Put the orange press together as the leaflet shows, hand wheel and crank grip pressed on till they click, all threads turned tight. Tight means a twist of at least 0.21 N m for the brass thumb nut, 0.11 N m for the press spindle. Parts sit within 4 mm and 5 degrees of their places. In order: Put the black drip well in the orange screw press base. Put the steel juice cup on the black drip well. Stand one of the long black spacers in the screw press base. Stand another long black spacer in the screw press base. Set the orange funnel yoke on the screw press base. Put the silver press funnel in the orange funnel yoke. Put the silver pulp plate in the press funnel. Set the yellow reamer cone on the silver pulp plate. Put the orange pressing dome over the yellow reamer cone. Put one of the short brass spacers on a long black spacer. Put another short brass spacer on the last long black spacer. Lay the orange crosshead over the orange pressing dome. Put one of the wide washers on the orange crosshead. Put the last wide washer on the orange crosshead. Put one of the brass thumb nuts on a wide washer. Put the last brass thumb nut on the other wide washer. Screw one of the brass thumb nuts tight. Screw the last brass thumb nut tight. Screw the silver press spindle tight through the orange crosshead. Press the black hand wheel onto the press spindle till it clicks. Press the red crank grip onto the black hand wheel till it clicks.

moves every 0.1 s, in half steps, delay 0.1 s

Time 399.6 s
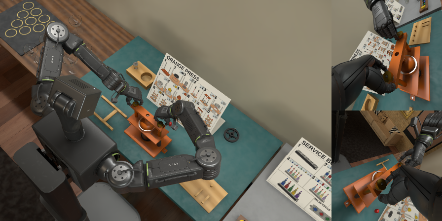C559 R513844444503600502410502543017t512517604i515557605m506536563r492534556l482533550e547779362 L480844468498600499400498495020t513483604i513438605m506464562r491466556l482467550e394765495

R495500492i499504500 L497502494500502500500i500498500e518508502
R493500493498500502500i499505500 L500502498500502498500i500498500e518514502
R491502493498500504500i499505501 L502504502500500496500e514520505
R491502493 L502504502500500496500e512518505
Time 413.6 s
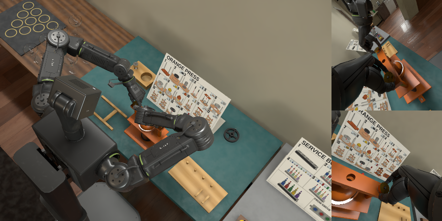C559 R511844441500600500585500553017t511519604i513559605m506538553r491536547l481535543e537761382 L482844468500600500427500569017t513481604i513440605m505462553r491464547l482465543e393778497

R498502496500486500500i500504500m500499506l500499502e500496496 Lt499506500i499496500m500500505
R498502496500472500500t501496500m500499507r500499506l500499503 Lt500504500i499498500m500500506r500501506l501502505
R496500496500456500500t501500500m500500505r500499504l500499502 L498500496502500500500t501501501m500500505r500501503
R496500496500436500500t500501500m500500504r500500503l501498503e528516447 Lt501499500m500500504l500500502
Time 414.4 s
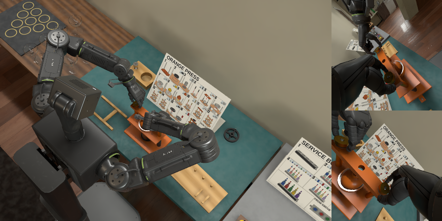C559 R511844441500600499549501587023t513514604i513563605m506536562r491534554l482532548e542762371 L482844468500600500428500569023t513485604i512436605m506463562r491466554l482467549e393778497

R496504494502396500500e521530438 L496502496l501500501
R494506495500396502500r500499501e514522457
R494504495500398502500l500500501e506518481
R494502497502416502500e504518498
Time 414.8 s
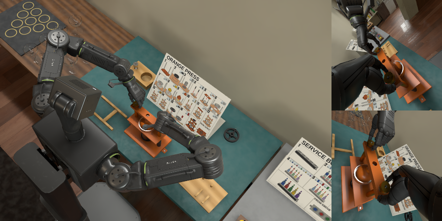C559 R511845441500600498497502600023t513514604i513563605m506536562r491534556l482532549e546767358 L482844468500600500428500569023t513485604i512436605m506463562r491466555l482467550e393778497

R494500499504436502500e503520508
R494500499504460502500
hold
hold
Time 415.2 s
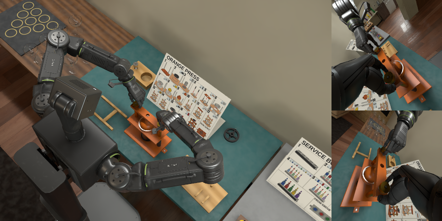C559 R511844441500600500464500593023t513514604i513563605m506536562r491533556l482532550e547769355 L482844468500600500428500569023t513485604i512436605m506463562r491466555l482467550e393778497

hold
hold
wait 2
R492504497t500505500i500495500
R490504499
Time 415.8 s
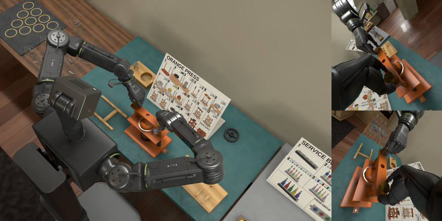C559 R511844441500600500462500592023t513514604i513563605m506536562r491533556l482532550e547769354 L482844468500600500428500569023t513485604i512436605m506463562r491466555l482467550e393778497

Rt500505500i500495500
Rt500504500i500499500
Rt500501500i500498500
Rt501515496i502484495m500500499r500500498l500501499
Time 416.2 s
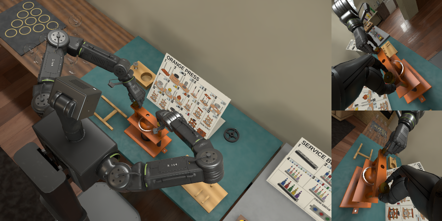C559 R511844441500600500462500592016t512519605i513559606m506536562r491533556l482532550e547769355 L482844468500600500428500569023t513485604i512436605m506463562r491466555l482467550e393778497

Rt503525492i504475491m500500497l501500498
Rt502520494i503481493r500500497l501501498
Rt503521494i503480494m500500497l501501498
Ri502480493m500500497r500500498l501500498
R492504495498502498500t503521493r500500498l500500498
R492504495498514498500m500500497r500500498l500500498
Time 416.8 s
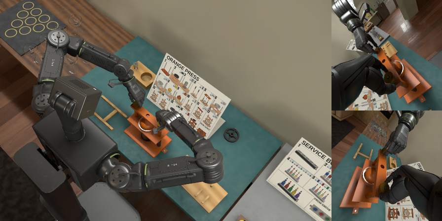C559 R511844442500600500462500592013t512521604i515556605m506536558r492534553l483533547e547769355 L482844468500600500428500569023t513485604i512436605m505463562r491466555l482467550e393778497

R492504495498528498500
R494504495500540500500t504521493m500500497r500500498l500500498
R494502495500546500500
R496502496500548500500t507523493i502478492m500501498r500501498l500501498e500520526
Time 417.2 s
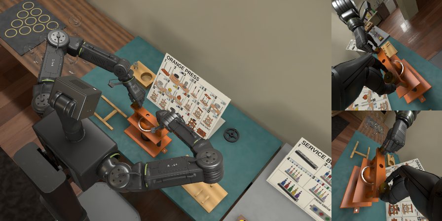C559 R511844441500600499472501596013t510521604i515556605m506536555r492533551l482533545e547770355 L482844468500600500428500569023t513485604i512436605m506463562r491466555l482467550e393778497

R496502496500548500500t508527490i502474489r500501498
R494502497500536500500t510531487i503471486
Rt511535484i503467483r500501499l500501499
Rt512538481i504465480
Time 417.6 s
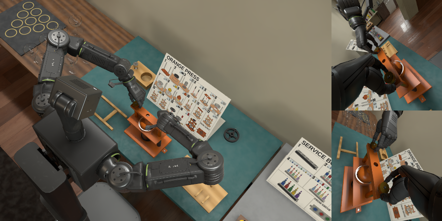C559 R512844442500600500496500600012t508522604i516555605m506537553r492534548l482534543e548773355 L482844468500600500428500569023t513485604i512436605m506463562r491466555l482467550e393778497

Rt513540479i507465479r500501499
Ri507465480r500501499
hold
hold
R490502497500514498500
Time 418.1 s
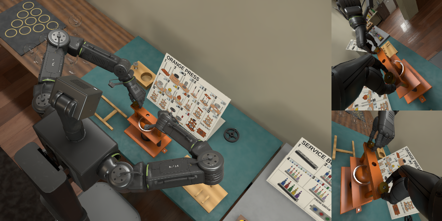C559 R512844442500600500500500600010t507523603i513554605m506537553r492536547l482535542e548773355 L482844468500600500428500569023t513485604i512436605m506463562r491466555l482467550e393778497

R490502497500530498500t515538479
R490500497500542498500
R490500497500546500500
R490500497500534500500t517538479i507465480
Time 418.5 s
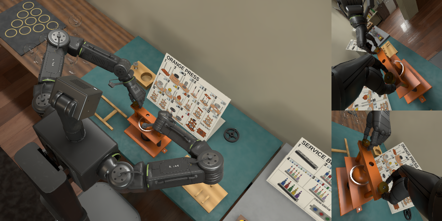C559 R512844442500600500514500599009t506524603i514554605m506537553r492536547l482535542e548775356 L482844468500600500428500569023t513485604i512436605m506463562r491466555l482467550e393778497

R488500497500522500500
Rt520537479
hold
hold
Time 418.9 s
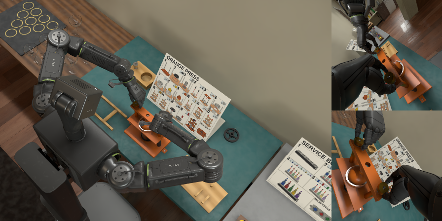C559 R512844442500600501526499597008t504525603i514554605m506537553r492536547l482535542e548776358 L482844468500600500428500569023t513485604i512436605m506463562r491466555l482467550e393778497

hold
Rt510531483i507468480
hold
R488498499500500498500 Lt500498500
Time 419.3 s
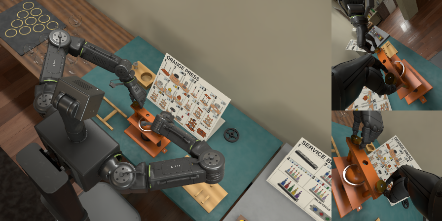C559 R514844441500600501528499596000t506535600i513549604m506537553r492536547l482535542e548776358 L483844468500600500428500569024t513486604i512436605m506463562r491466555l482467550e393778497

Rt508516491i508466478
Rt508513493
hold
Rt509515491i508467477 L495500492
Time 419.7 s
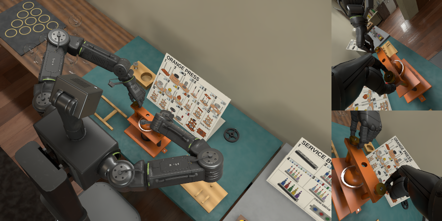C559 R514844443501600501528498596000t508548595i514546604m506538553r492536547l482535542e548776358 L482844469500600500428500569023t513485604i512436605m506463562r491466555l482467550e392778497

hold
Rm500500499
R496498494502500500500t508514489
Rt508515488
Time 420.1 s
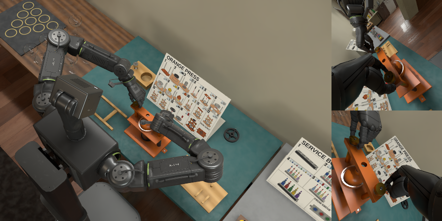C559 R514844443501600501528498596000t508549596i514545604m506539553r492536547l482535542e548776358 L482844469500600500428500569023t513485604i512436605m506463562r491466555l482467550e393778497

Rt508514488i509468477
R491500491i509469478
Ri509470479
Ri509471479
Rt507512490i509474482m500499500l500500501
Rt505500499i505486493m500498503r500499502l501499503
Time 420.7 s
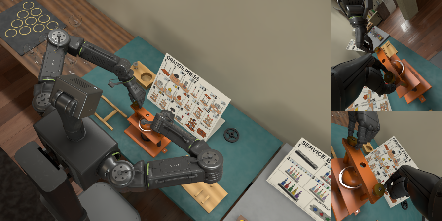C559 R515844443501600503529497596000t507548595i514542603m506539553r492536547l482535542e548777357 L482844469500600500428500569023t513485604i512436605m506463562r491466555l482467550e393778497

Rt503483506i502505502m500498507r500499505l501498505
Rt502477507i501513504l500499504
Rt502479506i501513504m500500504r500499503l500499502
Rt504481506i500510502m500500504r500500502l500500501
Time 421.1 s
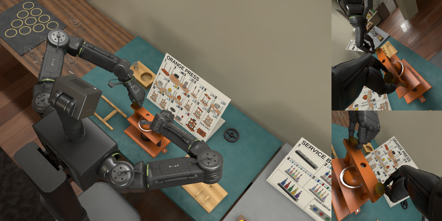C559 R514843442501600503529497596000t507538597i515551606m506537559r492535551l482534547e548777357 L482844468500600500428500569023t513485604i512436605m506463562r491466555l482467550e393778497

R492506495496498500500t507483507i500502500l500500501
R485500491494496503500t509483507i499498499r500500502l500500501
R483496487492494503500t510482507i499497499l500500501
R485490487t512482507i499498499r500500502l500500501
